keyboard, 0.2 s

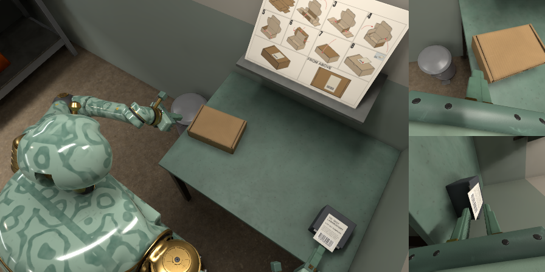R 276 956 67, 63 23 74, 15 -97 17, 26. L -180 934 563, 55 75 38, 55 2 -83, 0. Base. Camera 1669, -7 89 45, 100 8 0

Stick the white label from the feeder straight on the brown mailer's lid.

R> d7 f10 w8 i2 l2
